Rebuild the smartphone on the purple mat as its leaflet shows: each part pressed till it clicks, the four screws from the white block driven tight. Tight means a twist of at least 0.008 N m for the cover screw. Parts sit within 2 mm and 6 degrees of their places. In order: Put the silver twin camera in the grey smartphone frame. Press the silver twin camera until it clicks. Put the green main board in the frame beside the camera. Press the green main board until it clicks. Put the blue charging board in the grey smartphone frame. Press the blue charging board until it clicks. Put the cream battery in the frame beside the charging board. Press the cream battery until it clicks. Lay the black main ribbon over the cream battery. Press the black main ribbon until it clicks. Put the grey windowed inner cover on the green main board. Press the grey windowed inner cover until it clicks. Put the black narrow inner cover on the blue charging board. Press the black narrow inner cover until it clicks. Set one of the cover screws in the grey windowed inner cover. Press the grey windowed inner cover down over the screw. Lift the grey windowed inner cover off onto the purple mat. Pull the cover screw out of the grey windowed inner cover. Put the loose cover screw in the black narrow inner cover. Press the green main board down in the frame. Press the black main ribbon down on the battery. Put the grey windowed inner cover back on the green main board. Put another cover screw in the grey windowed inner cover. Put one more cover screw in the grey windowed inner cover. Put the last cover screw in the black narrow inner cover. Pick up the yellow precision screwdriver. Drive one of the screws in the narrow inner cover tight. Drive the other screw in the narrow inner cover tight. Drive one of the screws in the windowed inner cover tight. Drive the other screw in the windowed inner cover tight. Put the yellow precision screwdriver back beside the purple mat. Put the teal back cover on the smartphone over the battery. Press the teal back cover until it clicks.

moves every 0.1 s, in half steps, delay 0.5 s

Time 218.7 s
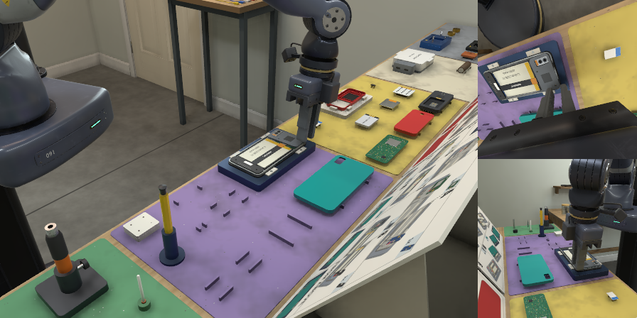C534 R532605430491599489564514576016e471495428

R497496499504508499500
R496492501509518495540
R491490503518534492540
R487488504527550491540
R485490507533562491540
R486492509535570491536
R486492509534574493500
R484492508533576498500
R484496508532578500500
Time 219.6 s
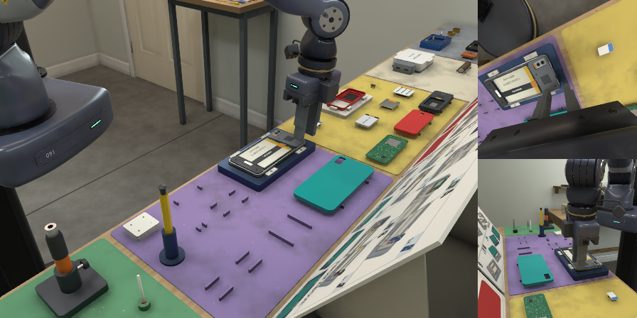C534 R532604430493600498575507566031e470492425

R484498509530576501500
R486500509526570502500
R487500506522564503500
R489500504516546503500
